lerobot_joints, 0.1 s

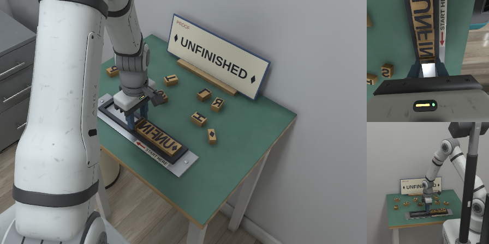R joints -35 38 118 0 24 124, 439 264 37, 0 0 -100, -100 -3 0, 39. Torso joints 569. Camera 36 -217 745, 52 41 -75, 66 -75 5
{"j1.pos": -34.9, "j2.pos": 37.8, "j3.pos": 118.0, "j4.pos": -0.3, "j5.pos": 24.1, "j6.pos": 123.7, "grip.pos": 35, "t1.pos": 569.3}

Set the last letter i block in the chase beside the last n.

{"j1.pos": -34.8, "j2.pos": 38.8, "j3.pos": 118.1, "j4.pos": -0.4, "j5.pos": 23.0, "j6.pos": 123.7, "grip.pos": 27, "t1.pos": 569.3}
